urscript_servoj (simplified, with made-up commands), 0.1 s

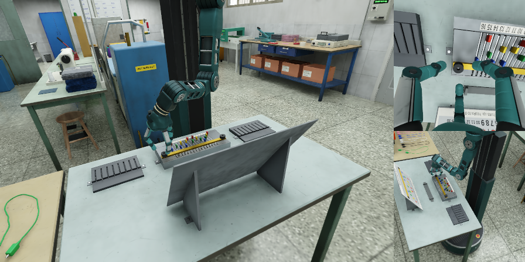R joints 68 3 102 -34 -83 -123, 153 -349 905, 0 0 -100, 61 79 0, 60, tips 0 -38 152, 33 19 152, -33 19 153. Torso joints 808. Base. Camera 836 -685 1375, -70 53 -48, 63 78 -6
servoj([1.1949, 0.0525, 1.7740, -0.5887, -1.4439, -2.1528])
rq_move(152)
set_thumb([0.000, -0.038, 0.152])
set_index([0.033, 0.019, 0.152])
set_middle([-0.033, 0.019, 0.153])
set_torso([0.808])
set_base([0.000, 0.000, 0.0000])

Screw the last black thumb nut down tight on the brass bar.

servoj([1.1891, 0.0293, 1.8515, -0.5877, -1.4935, -2.1794])
set_index([0.032, 0.019, 0.152])
set_middle([-0.033, 0.019, 0.152])
set_base([0.000, 0.000, 0.0001])
